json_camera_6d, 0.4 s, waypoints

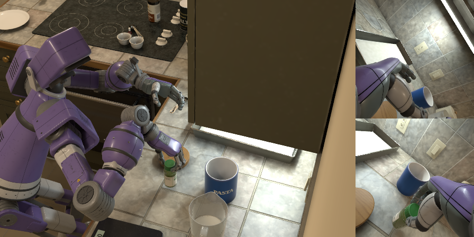R -25 148 1701, 1 75 66, 97 16 -20, 30, tips 15 24 124, 22 68 126, 3 69 125, -12 63 122. L -28 -55 1805, 31 69 -65, -92 5 -38, 74, tips 15 -3 124, 21 -91 125, 4 -91 125, -12 -92 122. Camera 1370, -2 -75 -66
{"right": {"position": [-0.025, 0.148, 1.701], "rotation": [0.256, -0.643, 0.722, 0.967, 0.165, -0.197], "gripper": 0.030, "thumb": [0.015, 0.024, 0.124], "index": [0.022, 0.068, 0.126], "middle": [0.003, 0.069, 0.125], "ring": [-0.012, 0.063, 0.122]}, "left": {"position": [-0.028, -0.055, 1.805], "rotation": [0.233, -0.722, -0.652, -0.922, 0.049, -0.383], "gripper": 0.074, "thumb": [0.015, -0.003, 0.124], "index": [0.021, -0.091, 0.125], "middle": [0.004, -0.091, 0.125], "ring": [-0.012, -0.092, 0.122]}}

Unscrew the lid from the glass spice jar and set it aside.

{"right": {"position": [-0.005, 0.145, 1.704], "rotation": [0.635, -0.520, 0.572, 0.773, 0.411, -0.484], "gripper": 0.016, "thumb": [0.019, 0.062, 0.108], "index": [0.020, 0.043, 0.117], "middle": [0.004, 0.055, 0.119], "ring": [-0.012, 0.063, 0.122]}, "left": {"position": [-0.023, 0.002, 1.790], "rotation": [0.229, -0.669, -0.707, -0.942, 0.031, -0.335], "gripper": 0.074, "thumb": [0.015, -0.003, 0.124], "index": [0.021, -0.091, 0.125], "middle": [0.004, -0.091, 0.125], "ring": [-0.012, -0.092, 0.122]}}
